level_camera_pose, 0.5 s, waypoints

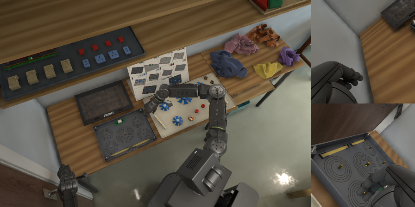R 20 1277 604, -2 100 0, -81 -2 -58, 31, tips 13 18 105, 20 61 106, 6 61 105, -9 33 56, -18 33 50. L -386 1208 220, 0 100 0, 64 0 -77, 81, tips 13 10 103, 18 -89 104, 3 -90 105, -11 -90 102, -24 -88 86. Base. Camera 1362, 4 88 47, 100 -4 0
R505819401498600500419498442031t500500500i500500500m500500500r500500500l500500500 L403802305500600500564500423081t500500500i500500500m500500500r500500500l500500500 B500500500

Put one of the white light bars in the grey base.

R522826403500600500423500436031t500499500
